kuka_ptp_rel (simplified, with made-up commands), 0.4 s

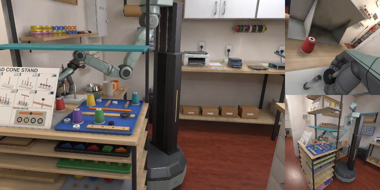R joints 10 24 96 6 -83 -9, 709 -72 913, 0 0 -100, 100 -1 0, 48, tips 20 22 149, 31 89 150, 8 89 149, -14 50 72. Torso joints 647. Base. Camera 1096 1293 1327, -57 -76 -31, -80 60 0

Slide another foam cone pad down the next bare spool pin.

PTP_REL {A1 0.59, A2 -0.42, A3 -1.52, A4 1.94, A5 1.60, A6 -3.35}
GRIP(46.7)
SET_thumb({thumb_x -0.6, thumb_y -4.7, thumb_z 1.1})
SET_index({index_x 0.3, index_y 2.3, index_z 0.4})
SET_middle({middle_x 0.0, middle_y 2.0, middle_z 0.6})
